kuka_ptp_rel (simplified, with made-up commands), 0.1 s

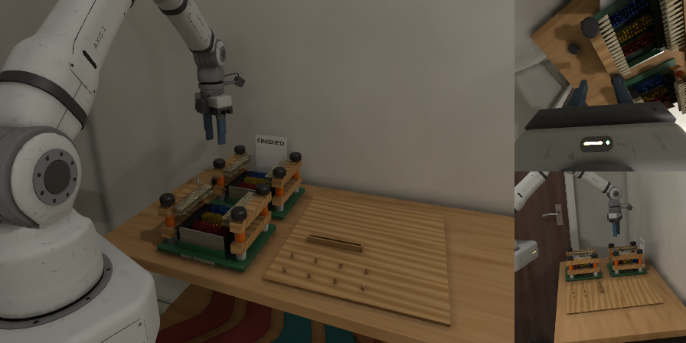R joints -28 42 84 0 53 34, 606 292 182, 0 0 -100, -9 -100 0, 48. Torso joints 535. Camera -41 -498 491, 66 65 -38, 69 -72 -2

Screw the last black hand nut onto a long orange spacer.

PTP_REL {A1 -0.52, A2 2.08, A3 -2.58, A4 -0.13, A5 0.42, A6 -6.74}
